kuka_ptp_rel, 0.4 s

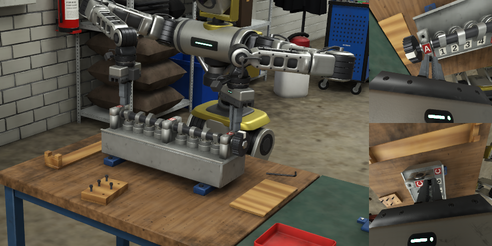R joints 113 31 -109 110 -74 77 -26, 392 -91 180, 0 0 -100, -98 -17 0, 9. L joints 105 79 -97 125 97 -94 24, 338 315 182, 0 0 -100, -38 -92 0, 9. Torso joints 395. Base. Camera 1694 1295 738, -72 -62 -31, -66 75 4

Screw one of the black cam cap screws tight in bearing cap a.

R: PTP_REL {A1 3.63, A2 -1.34, A3 -4.07, A4 -0.40, A5 2.94, A6 -2.94, A7 46.34}
R: GRIP(0.3)
L: PTP_REL {A1 -2.05, A2 0.02, A3 2.50, A4 -0.23, A5 0.22, A6 -0.63, A7 -48.35}
L: GRIP(0.3)
SET_torso({t1 -1.7})
